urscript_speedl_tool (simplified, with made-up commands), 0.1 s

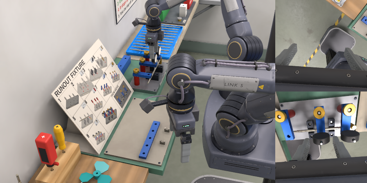R 42 833 1428, 0 100 0, 31 0 95, 53. L 83 665 667, 0 100 0, -15 0 99, 110. Base. Camera 1775, -2 59 80, 100 4 0

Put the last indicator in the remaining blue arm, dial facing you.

right: speedl(in_tool([0.108, -0.041, -0.174, 0.00, 0.00, 0.00]), a=5)
right: rq_move(133)
left: speedl(in_tool([-0.004, 0.000, -0.001, 0.00, 0.00, 0.00]), a=5)
left: rq_move(0)
set_base([0.000, 0.000, 0.00])
